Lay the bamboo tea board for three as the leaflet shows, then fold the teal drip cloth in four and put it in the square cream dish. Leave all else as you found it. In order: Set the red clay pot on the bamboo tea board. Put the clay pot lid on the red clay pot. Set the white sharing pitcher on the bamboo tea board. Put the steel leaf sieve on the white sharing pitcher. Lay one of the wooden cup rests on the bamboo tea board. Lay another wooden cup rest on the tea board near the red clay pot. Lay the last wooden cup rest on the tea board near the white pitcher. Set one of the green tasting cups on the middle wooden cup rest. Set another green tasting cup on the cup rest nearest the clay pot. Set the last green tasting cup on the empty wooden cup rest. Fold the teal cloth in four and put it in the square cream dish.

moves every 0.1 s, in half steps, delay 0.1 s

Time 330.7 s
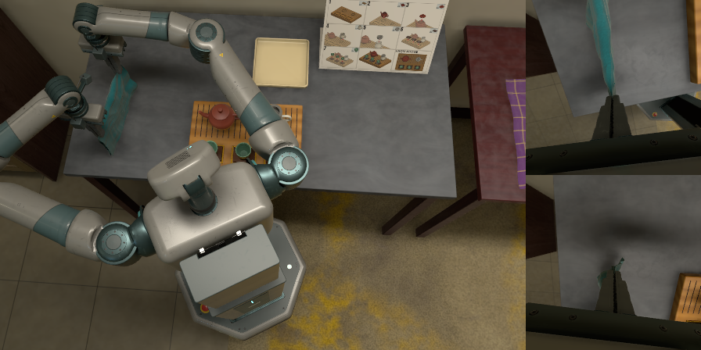C572 R372826453500600500599500485002e456768440 L363826395500600500599500485002e304775338

hold
hold
hold
hold
hold
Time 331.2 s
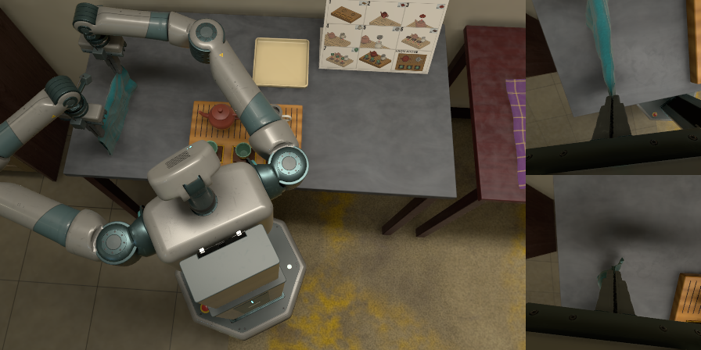C572 R372826453500600500599500485002e456768440 L363826395500600500599500485002e304775338

hold
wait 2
R516510498 L515510495
R529524495 L529526495
R549546491 L550546492
R566562491 L566562491
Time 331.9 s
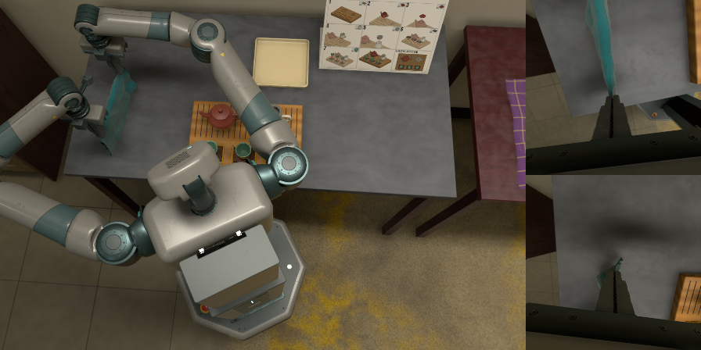C572 R374828453500600500599500485002e460770442 L365829395500600500599500485002e304777340

R577576488 L577574488
R583582487e583548540 L581580486
R585584487e581550537 L584582486
R586584485e582546532 L586582485
R586584485 L586582485
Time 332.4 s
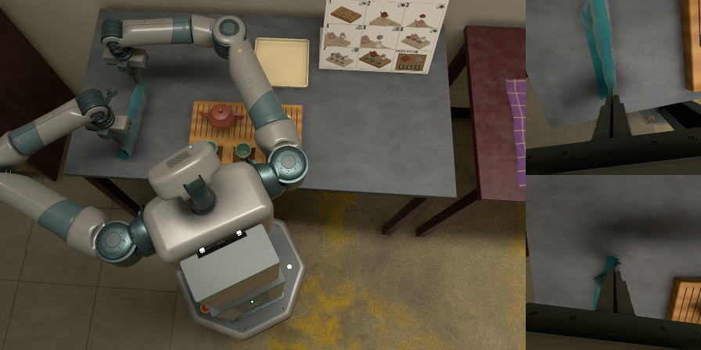C572 R389844451499600501599501485002e476779451 L380844393500600500599500485002e309786351

R584582486 L584580486
R578574487 L575570487
R567564489 L567562489e534542546
R554550490 L554548490e529534536
R540538493 L542538491
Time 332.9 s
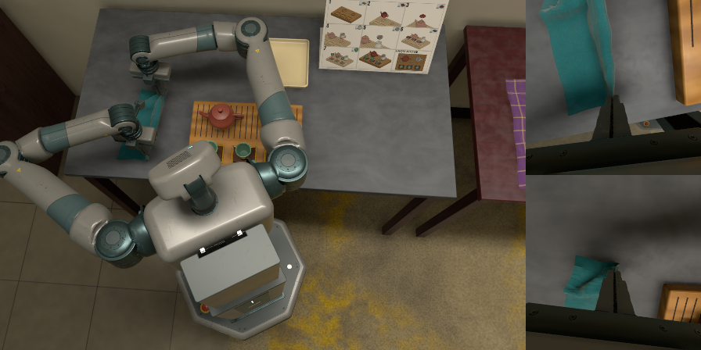C572 R403858449499600500599501485002e488786454 L394858391500600500599500485002e316794360

R525524495 L526522493
R514512497
hold
hold
L501500498
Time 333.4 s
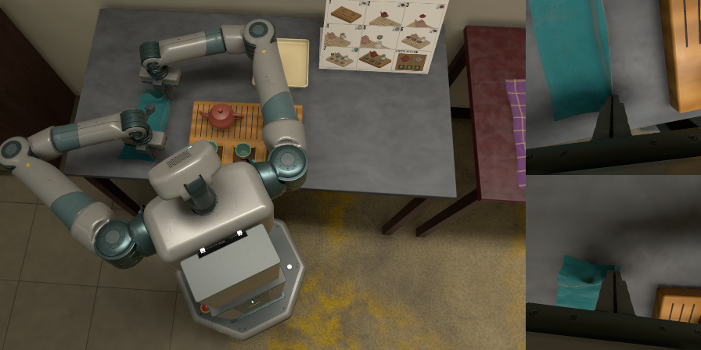C572 R408863448499600500599501485002e493789455 L399863390500600500599500485002e319798364

hold
R501498498500500500526 L501500498500498500526
hold
R501498498
hold
R506492499 L506492499
R512484496 L513484499
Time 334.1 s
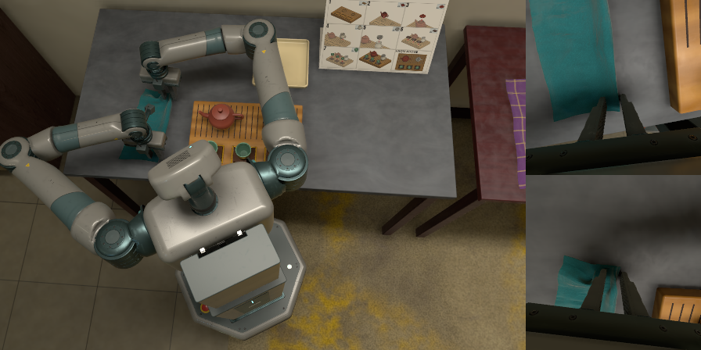C572 R408863448500600500599500485028e493789455 L399863390500600500599500486028e319798364

R517468497500500500532 L516466498500502500508
R515452495500498500500 L515448495
R509448497500492500500 L498434492
R504462493500484500500 L475432484
R499478490500474500500 L445436471
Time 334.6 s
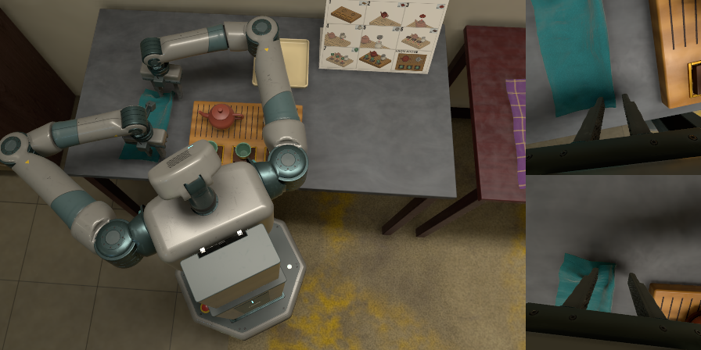C572 R410856448499600500599501487060e495785455 L401855390500600500599500485036e320792365

R493490488500466500500 L417442459
R490494486500458500500 L395446448
R489496483500454500500e491504499 L384450443e419466358
R489498483500452500500e485496497 L383454442e426472351
R489498483500452500500 L388458445e437472351
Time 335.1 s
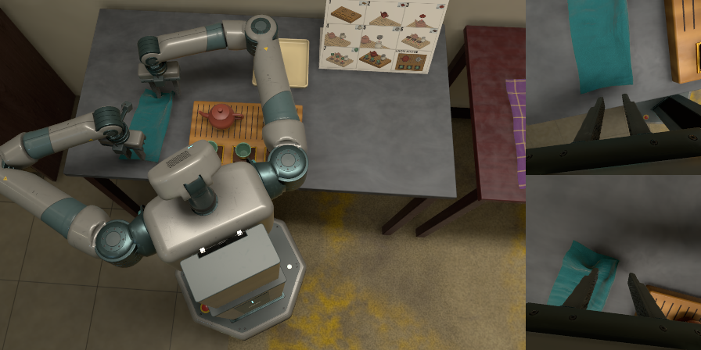C572 R409855445499600500599501513060e493785455 L383844381501600500599499485036e305784342

R489496483500452500500 L405464452e455482375
R491498485500452500500 L426472463
R493496486502452501500 L453480476
R493500486502452501500 L475490486
R493498486500452500500
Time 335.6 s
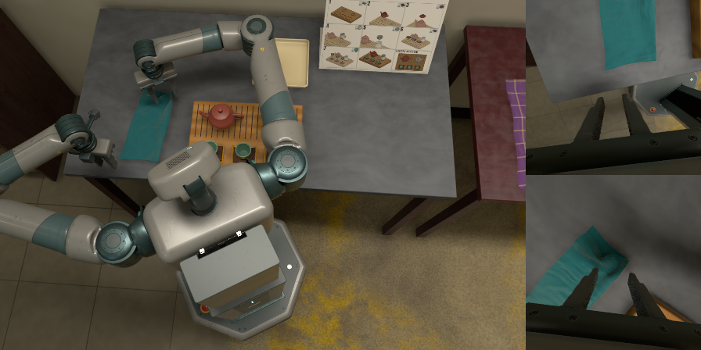C572 R406854442500600500589500545060e491784455 L366838373501600500599499485036e299782323

R491498485500452500500
R491496485500452500500
R489498483500452500500
R491496485500452500500
R491498485500452500500
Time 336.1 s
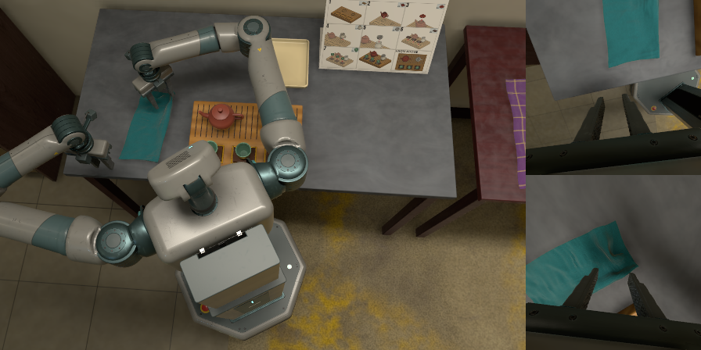C572 R404854440500600500571500570060e488784454 L365838373500600500599500485036e298782322

R490496482500452500500
R489498481502450501500
R487496477502450501500e479496496
R485496476500452500500e477496495
R482496473500454500500e474496492
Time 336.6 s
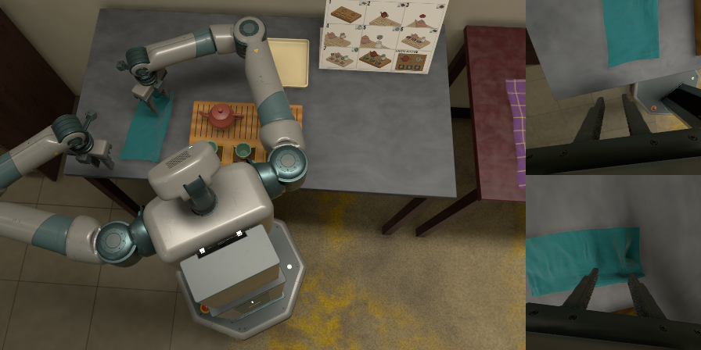C572 R402854436500600500543500590060e485784453 L365838373500600499599500485036e298781322

R478496469500458500500e469500492
R469496456500466500500e458500487
R459494442500476500500e443500482
R454494436e439500479
R457494441e444502480
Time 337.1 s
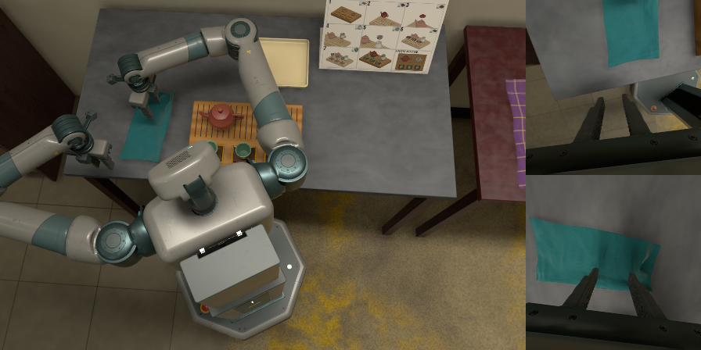C572 R395853428500600500516500599060e475783451 L365838373500600499599500485036e298782322

R471496457e462502485
R485498476e481502492
hold
hold
hold
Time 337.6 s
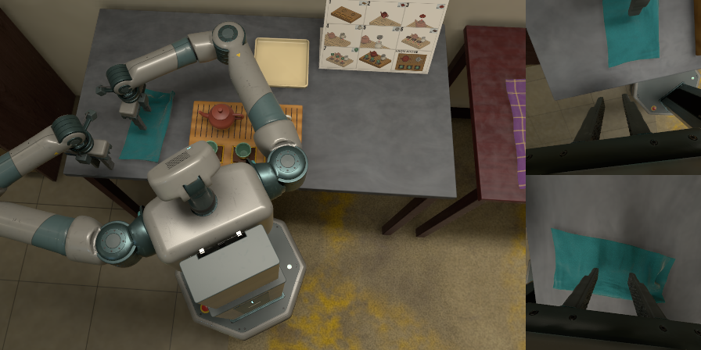C572 R390853421500600500515500599060e470783449 L365838373500600499599500485036e298781322

hold
R503514499
R504532501500498500500
R504552501
R503560502
R503552502500498500500
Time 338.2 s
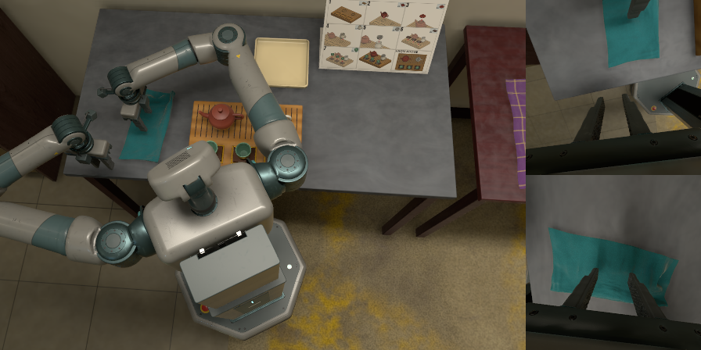C572 R390859421500600500514500599060e470787449 L365838373500600500599500485036e298781322

R503538499
R503520499
hold
hold
R503504499500500500490
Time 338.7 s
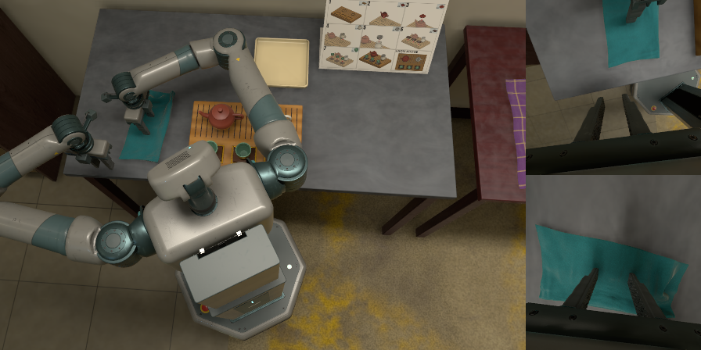C572 R390864422500600500514500599060e470791448 L365838373500600500599500485036e298781322

R503504499500500500490
R503504499500500500490
R503504499500500500495
hold
R504504498500500500497
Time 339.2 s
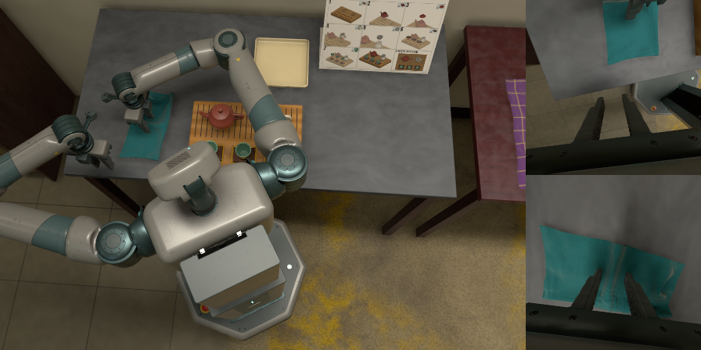C572 R390865422500600500514500599046e470791448 L365838373500600500599500485036e298782322

hold
hold
R503504499500500500490
R503502499500500500490
R503502499500500500490
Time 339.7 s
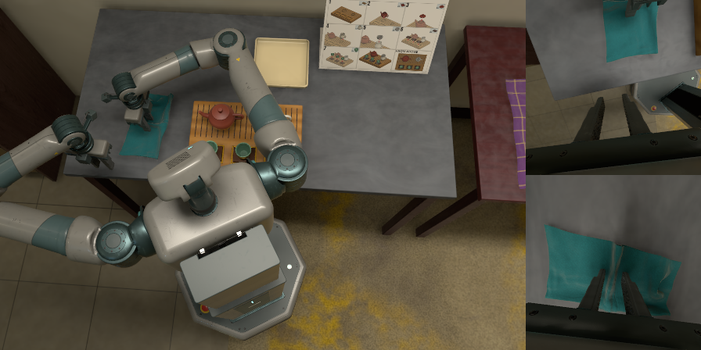C572 R390865422500600500514500599033e470791448 L365838373500600500599500485036e298782322

R503502499500500500490
R504504498500500500490
R504502498500500500490
R504502498500500500493
R504500498500500500493
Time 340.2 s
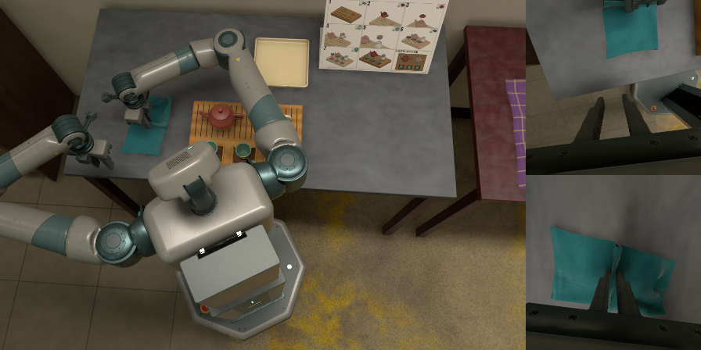C572 R390865422500600500513500599013e470791448 L365838373500600500599500485036e298782322

R503500499500500500493
hold
hold
hold
R504502498500500500490
hold
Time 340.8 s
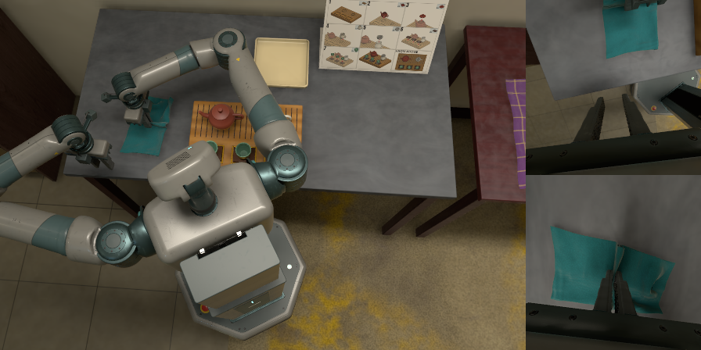C572 R390864422500600500513500599004e470790448 L365838373500600500599500485036e298781322

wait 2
R504494498
R504484498
R503466499
R503444499
R503412499e502446501 Le500500500
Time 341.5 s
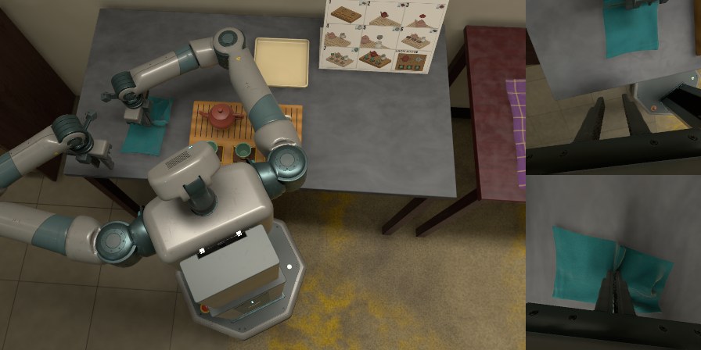C572 R390861422500600500514500599004e471788449 L365838373500600499599500485036e298781322

R504386501e500432500
R504366501e499418497
R506356499e503412495
R507352500
R511352502
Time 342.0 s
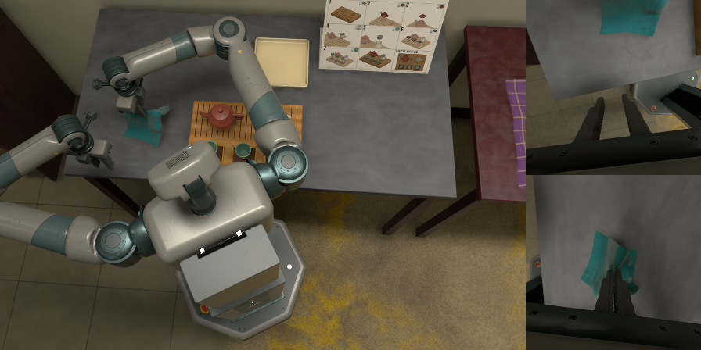C572 R390838422500600500513500599004e471772448 L365838373500600499599500485036e298781322

R518362509
R531380518
R558408536
R585432553500498500500
R608456569e604486528
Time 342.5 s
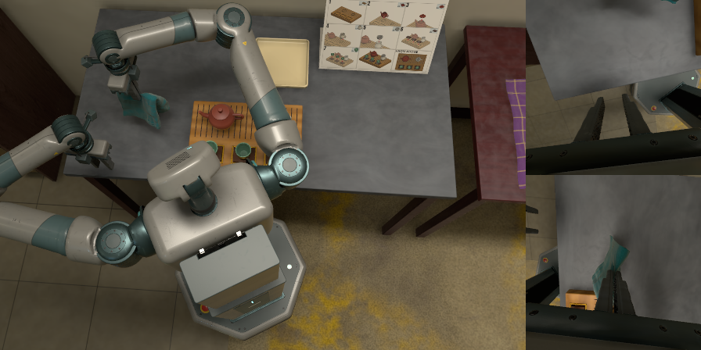C572 R396813425500600500513500599004e479760449 L365838373500600500599500485036e298781322

R620472576e620496529
R626486581498498499500e629490522
R626496581e636486515
R629500580e635492510
R626500581500498500500e630508506
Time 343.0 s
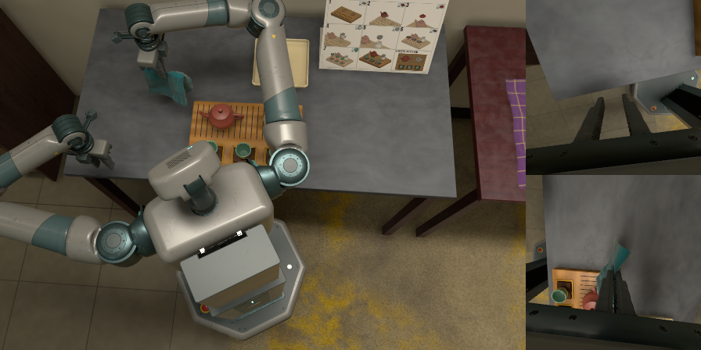C572 R419809441499600500512500599004e505757453 L365838373500600500599500485036e298781322

R628502582e623518502
R628502582501496498500e619522497
R628502582e615522492
R628502582e609522488
R626502581e604524484
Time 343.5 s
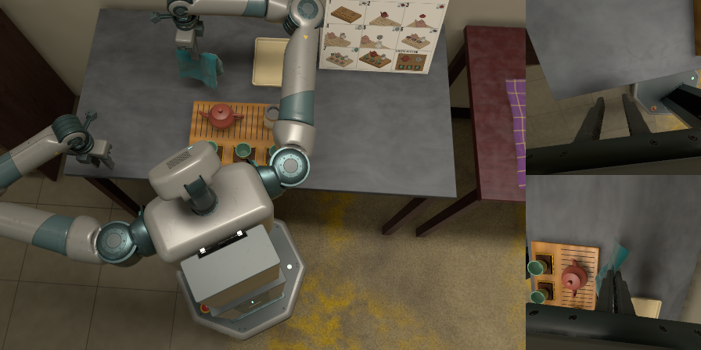C572 R445810458499600500510501599004e530761453 L365838373500600500599500485036e298781322

R626502581500498500500e599524481
R626502581e594522478
R626502581e585522477
R626502581501498498500e580516473
R626502581
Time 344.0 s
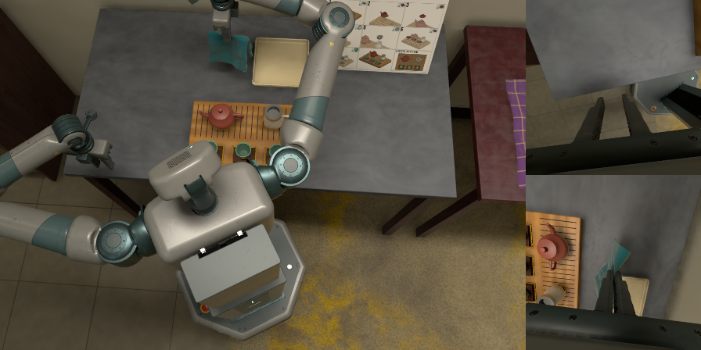C572 R467810473499600499509501600004e547765449 L365838373500600500599500485036e298781322

R626502581501496498500
R626506581
R626512581
R623522579503498499500
R611540571e537520484
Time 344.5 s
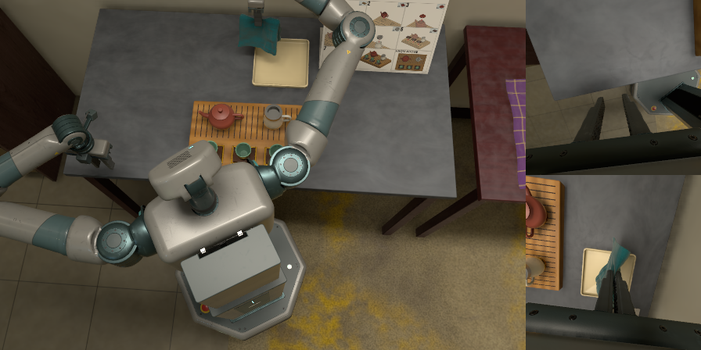C572 R495812492499600499507501600004e562769443 L365838373500600500599500485036e298781322

R595556560
R568560542
R541554525
R519534510
hold
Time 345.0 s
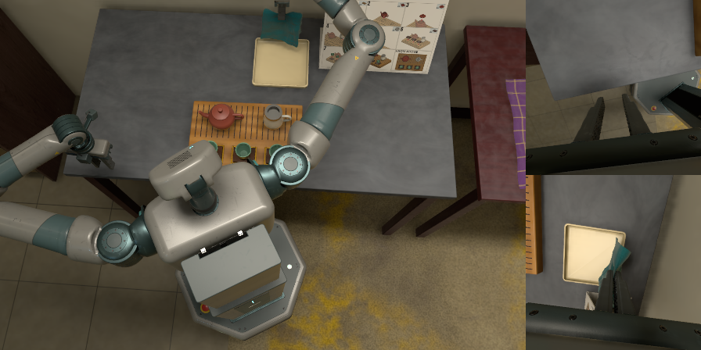C572 R511822502499600499507501600004e567773440 L365838373500600499599500485036e298781322

R501504498
hold
hold
hold
hold
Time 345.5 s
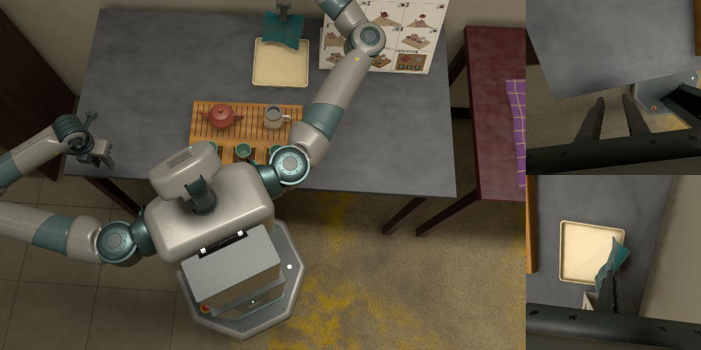C572 R512824502499600500507500600004e568774440 L365838373500600499599500485036e298781322

hold
R496496495
hold
R495496497500498500500
hold
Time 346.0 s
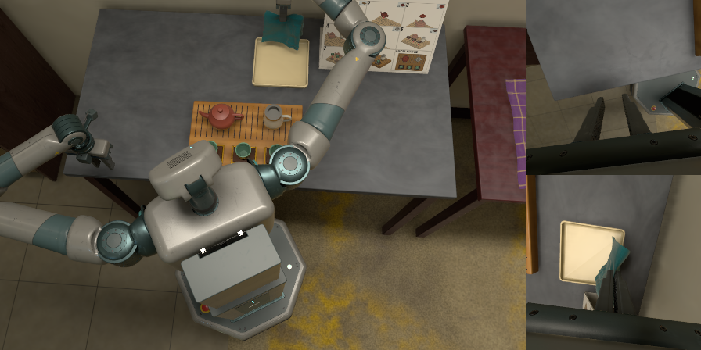C572 R511824502499600500507500600004e568774440 L365838373500600499599500485036e298781322

hold
hold
hold
hold
hold
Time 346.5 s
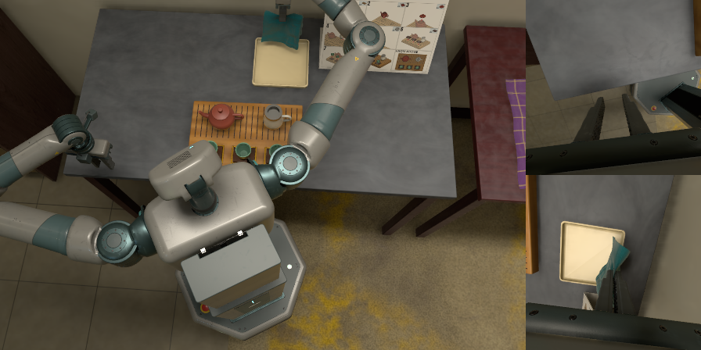C572 R511824502499600500506500600004e567774440 L365838373500600499599500485036e298781322

R503514495
R503532492
R504552483501502498500
R500564474
R500568464
R498568456
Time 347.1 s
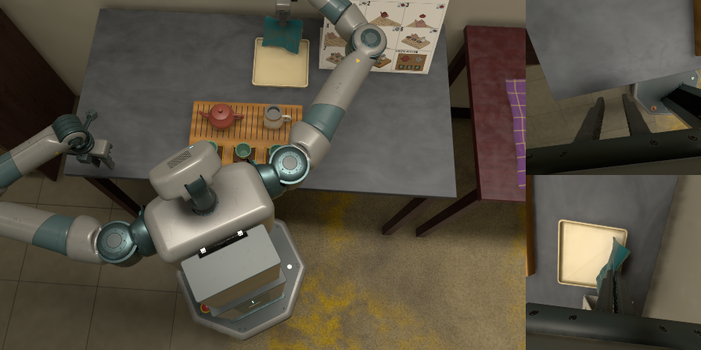C572 R511833500500600500507500600004e571778439 L365838373500600499599500485036e298781322

R496564447e525518483
R497560443
R496556440
R496554437
R496554437
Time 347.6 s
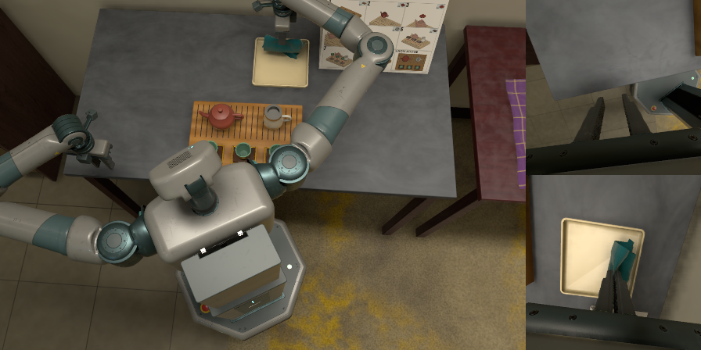C572 R511846489500600501507499600004e577782435 L365838373500600499599500485036e298782322

R496554437
R496554437
R495552439
R497546446
R498536456
